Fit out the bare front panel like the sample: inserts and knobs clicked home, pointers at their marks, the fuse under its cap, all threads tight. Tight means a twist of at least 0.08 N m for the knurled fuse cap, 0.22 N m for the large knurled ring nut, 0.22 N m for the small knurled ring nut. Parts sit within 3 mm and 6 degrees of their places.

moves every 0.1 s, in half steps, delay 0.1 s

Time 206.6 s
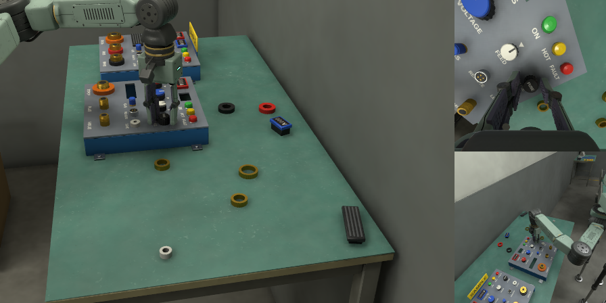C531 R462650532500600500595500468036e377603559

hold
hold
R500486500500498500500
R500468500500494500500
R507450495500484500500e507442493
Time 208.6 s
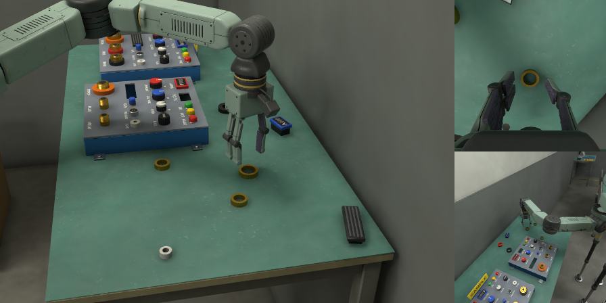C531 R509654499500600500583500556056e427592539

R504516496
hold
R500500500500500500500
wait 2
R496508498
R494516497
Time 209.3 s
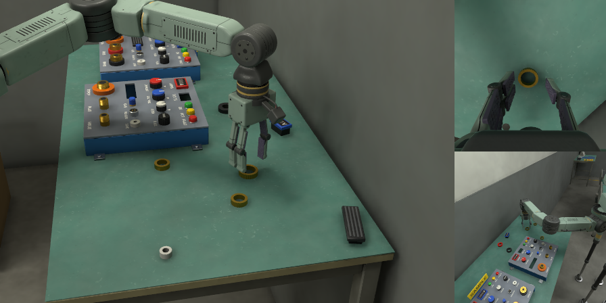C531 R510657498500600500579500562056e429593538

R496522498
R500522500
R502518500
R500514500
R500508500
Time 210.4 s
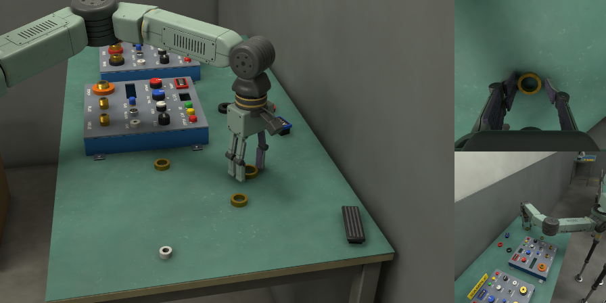C531 R510663498500600500579500562050e429596538

R500500500500500500460
R500500500500500500490
R500500500500500500490
R500500500500500500490
hold
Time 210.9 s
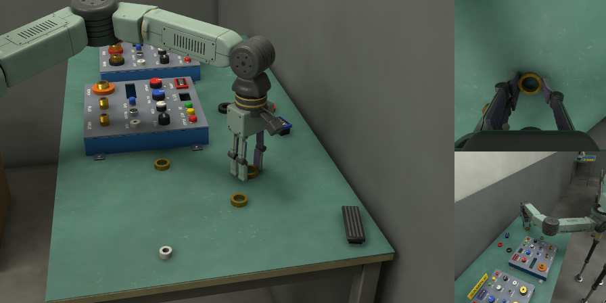C531 R510663498500600500579500562040e429596538

hold
R500486500500494500500
R496468504500490500500
R484450512500484500500
R471440525498482500500
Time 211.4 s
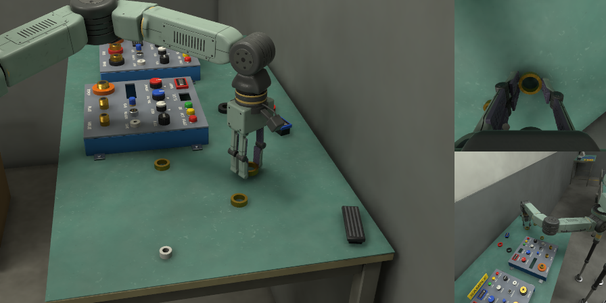C531 R509660498500600500576500564040e428594538

R453438539498480500500
R440444551500480502500
R431452558500480502500
R426460562500480502500
R424470564500480502500
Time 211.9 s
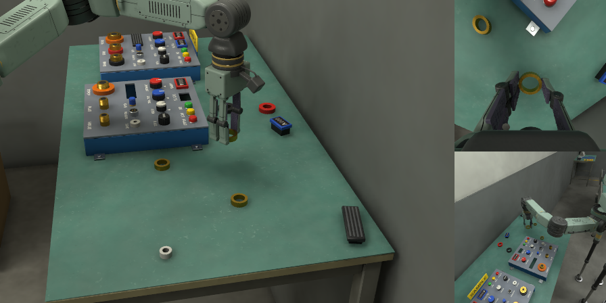C531 R496645509501600500564500577040e413586546

R422474565500478502500
R422476565500480500500
R424480564500480502500
R424484566500480502500
R422488567500480502500
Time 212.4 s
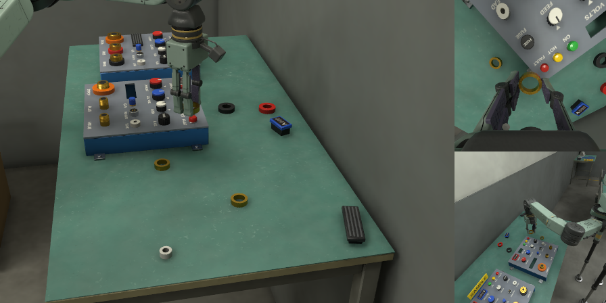C531 R476638526501600500548500588040e389581553

R420490567500480500500
R422490565500480500500
R422494567500480502500
R422496567500480502500
R422500565500480502500
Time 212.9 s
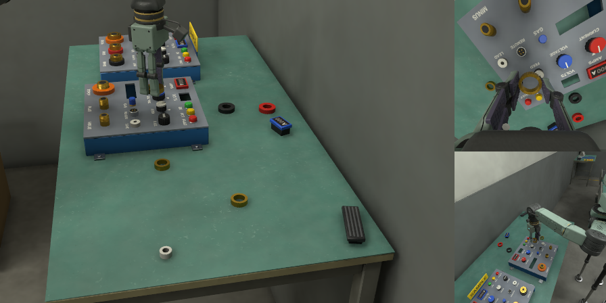C531 R454635544501600499530500595040e364581555

R420502567502480502500
R422504565500480500500
R422508567500478500500
R426512562500480502500
R431518558502480502500
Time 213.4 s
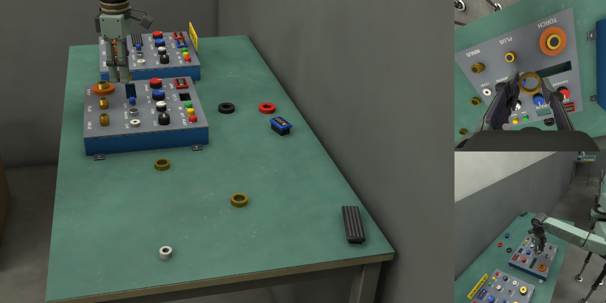C531 R433636562501600499512501599040e344583551

R442522548502480500500
R458524533500480500500
R478522520500484502500e482514496
R491518509500488502500e496514502
R498510504502492500500e498504500
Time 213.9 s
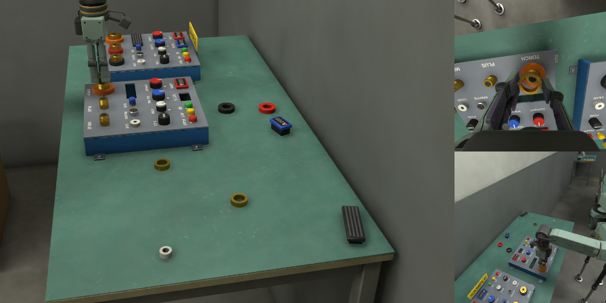C531 R420642573500600499494501600040e334587547

Re498502500
hold
hold
R500502500
R502504502
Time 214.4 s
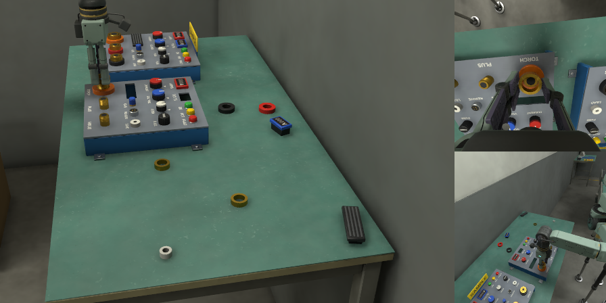C531 R420643574500600500491500600040e333588548

R502508502
R500510500
R500510500
R500510500
R500508500
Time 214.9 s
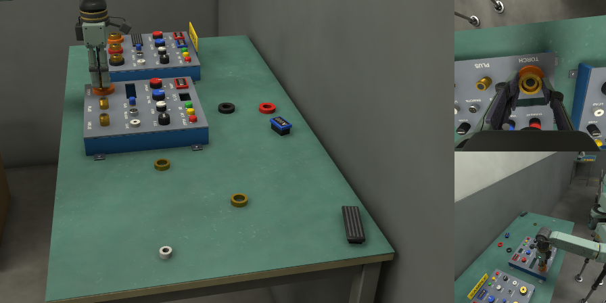C531 R420645574500600500491500600040e333589548

R500506500
hold
R500502500
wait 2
R500502500500530500500
R500502500500560500500
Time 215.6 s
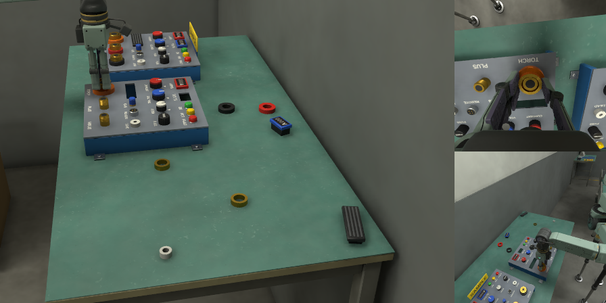C531 R420646574500600500491500600040e333589548

R500502500500582500500
R500502500500594500500
R500502498500598500500
R500502498500598500500
R500502498498600500500
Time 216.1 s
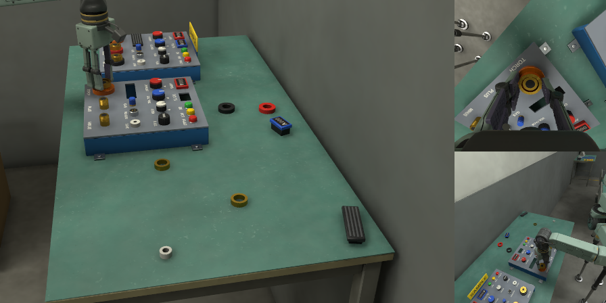C531 R420646574500600500559500580040e333593549

R498502498500598500500
R498502498500600500500
R498502498498600500500
R498502498498598500500
R498502498500598500500
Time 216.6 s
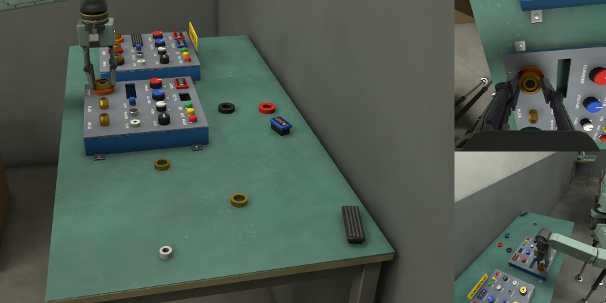C531 R420646574500600500600500493040e334599550

R498502498500600500500
R498502498498594500500
R496502498500584500500
R496502498500570500500
R496502498498540500500
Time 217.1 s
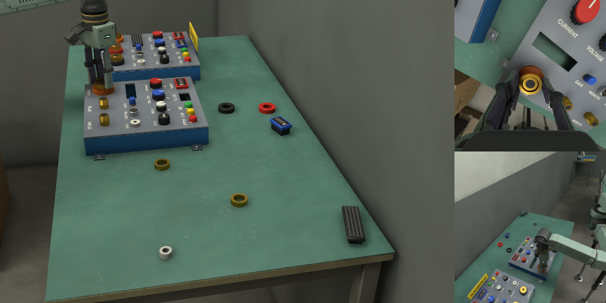C531 R420646574500600500566500425040e334601550

hold
hold
hold
R496502498498500502510
R496502498498500502509
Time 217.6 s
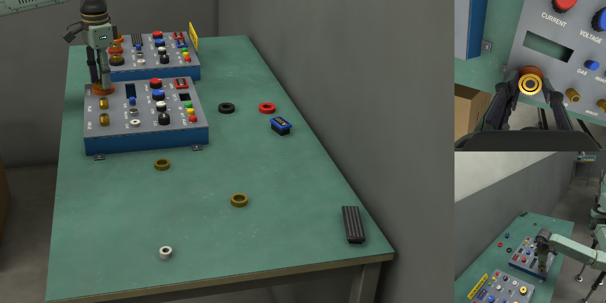C531 R420646574501600500552500414040e334602550

hold
hold
hold
hold
R500500500500484500500
R500500500500456500500
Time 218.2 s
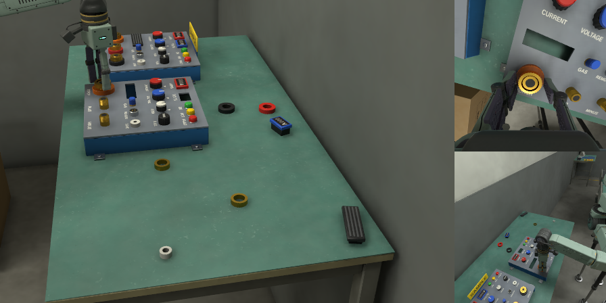C531 R420647574500600499552499415049e334602550

R500500500500428500500
R500500500500408500500
R500500500500398500500
R500498500500394500500
R500498500500394500500
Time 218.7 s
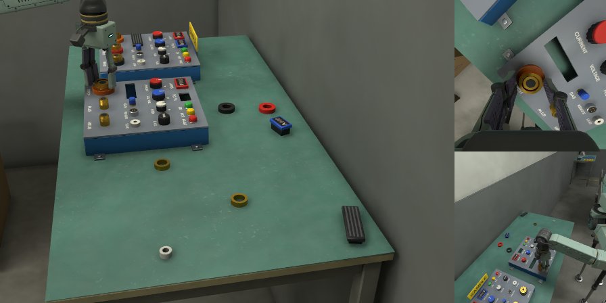C531 R420647574500600499594499465049e334599550

R500500500500392502500
R500500500500394502500e500486498
R502500500500392500500
R500500500500394500500
R500500500500394500500
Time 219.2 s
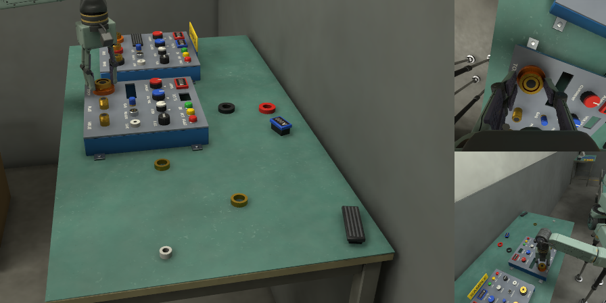C531 R420646574500600499575500566049e333594549

R500500500500394500500
R500500500500396500500
R500498500500394500500
R500500500500394500500
R500500500500392500500
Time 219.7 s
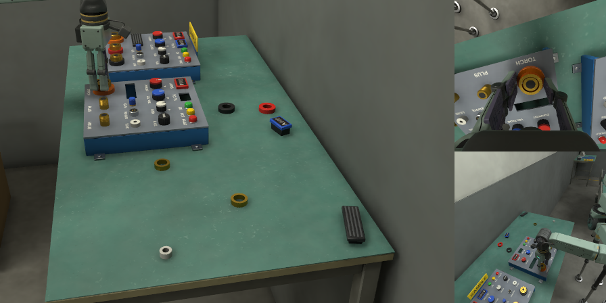C531 R420646574500600500497500600049e333589548

R500500500500394500500
R500500500500394502500e502480496
R500500500500394500500
R500500500500392500500
R498498500500394500500
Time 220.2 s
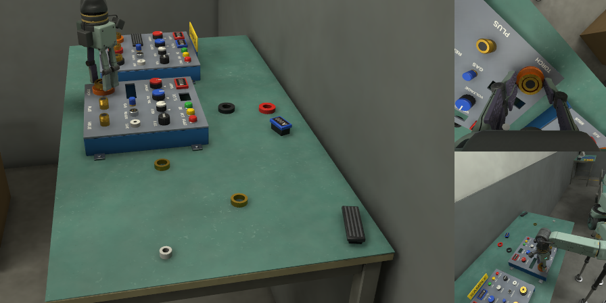C531 R420646574500600500415500553049e334583546

R500498500500396500500e503484494
R500500500500394500500e502506502
R500500500500394500500
R500500502500394500500e500504502
R500500500500394500500e500508502
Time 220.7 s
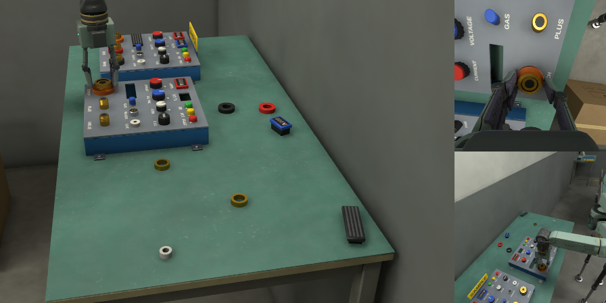C531 R420646574500600500409500458049e334579545

R500500500500396500500
R500500500500404500500
R500500500500418500500
R500500500498444500500
R500500500498476500500
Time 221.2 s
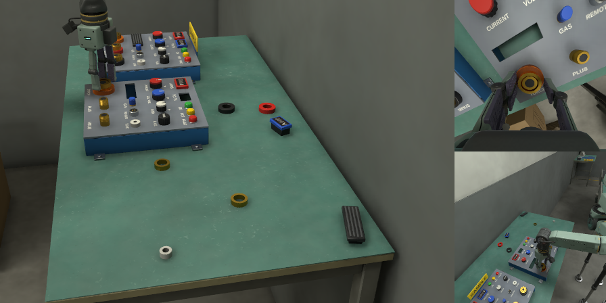C531 R420646574500600500482500402049e335576544

R500500500500494500500
hold
R500500500500500500460
R500500500500500500460
R500500500500500500460
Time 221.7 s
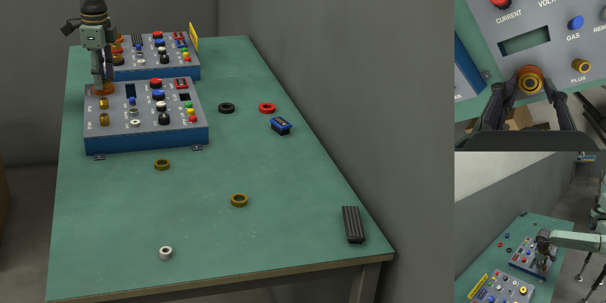C531 R420646574500600500488500401047e335575544

R500500500500500500460
R500500500500500500490
R500500500500502500490
R500500500500502500490
hold
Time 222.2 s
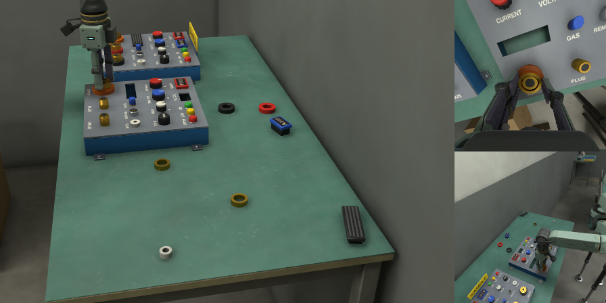C531 R420646574500600500488500401040e335575544

R500500500500514500500
R500500500500542500500
R500500500500572500500
R500500500500592500500e495534511
R500500498500604500500
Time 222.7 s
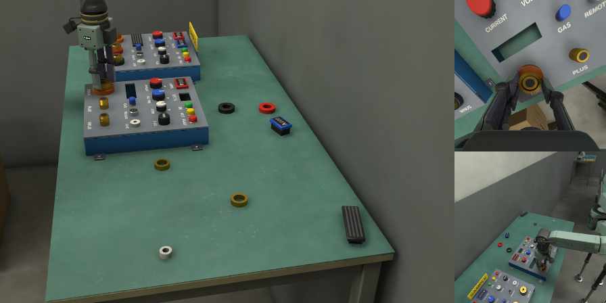C531 R420646574500600500460500408040e335578545

R500500498500606500500
R500500498500608500500
R500500498498606500500
R500500498498608500500
R498500498498608498500
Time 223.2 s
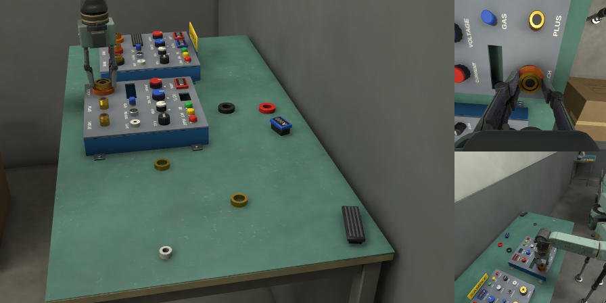C531 R420646574500600500400500491040e334587548

R498500496500608500500
R498500496500606500500
R498500498498608500500
R498500498498608500500
R498500498498608500500
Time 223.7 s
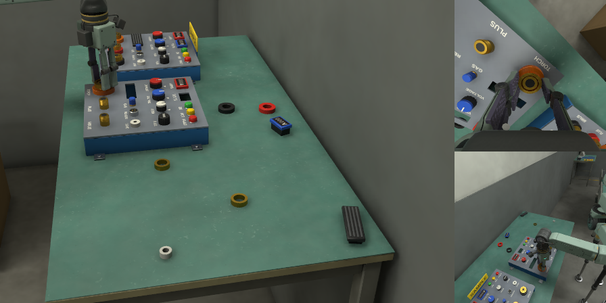C531 R420646574500600500430500571040e333592549

R496500498500606500500e500524504
R496500498500608500500
R496500498500608502500
R496500498500604502500
R496500498500606502500
